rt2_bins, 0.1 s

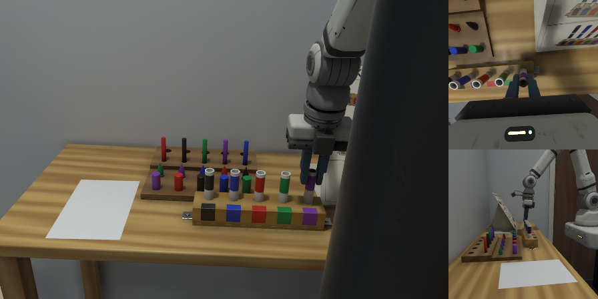R 480 10 97, 11 -1 -99, -6 -100 0, 17. Base. Camera -177 219 463, 90 -6 -43, -4 -100 4

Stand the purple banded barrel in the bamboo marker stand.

0 127 128 127 128 128 128 185 128 128 128
